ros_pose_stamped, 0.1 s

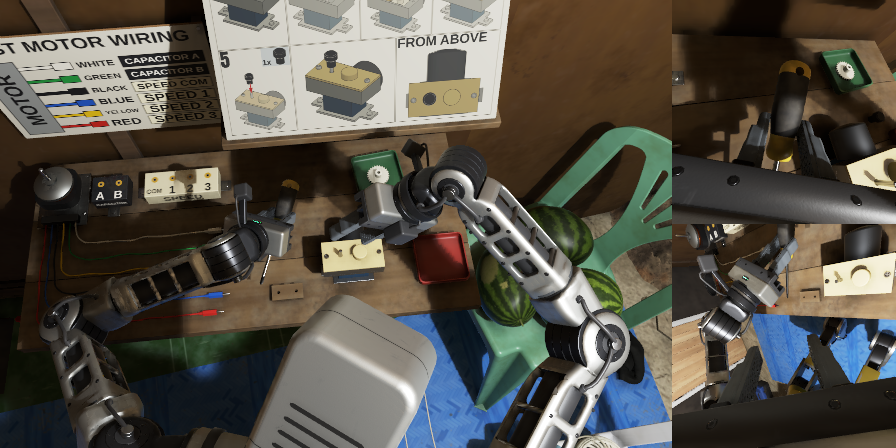R 422 1 1057, -17 59 -79, 30 -73 -61, 50. L 510 151 872, 71 -18 -68, -13 -98 13, 31. Base. Camera 77 -43 1860, 40 8 -91, 20 -98 0
right_pose: {position: {x: 0.4223, y: 0.0014, z: 1.0569}, orientation: {x: -0.930, y: -0.170, z: 0.029, w: 0.325}}
right_gripper: {position: 0.0504}
left_pose: {position: {x: 0.5098, y: 0.1514, z: 0.8725}, orientation: {x: 0.917, y: -0.034, z: 0.389, w: 0.083}}
left_gripper: {position: 0.0306}
base: {forward: 0.0000, left: 0.0000, turn_left: 0.000}

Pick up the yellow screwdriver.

right_pose: {position: {x: 0.4223, y: 0.0013, z: 1.0569}, orientation: {x: -0.930, y: -0.170, z: 0.029, w: 0.325}}
left_pose: {position: {x: 0.4930, y: 0.1347, z: 0.8923}, orientation: {x: 0.882, y: -0.121, z: 0.432, w: 0.141}}
left_gripper: {position: 0.0211}
base: {forward: -0.0001, left: 0.0000, turn_left: 0.000}
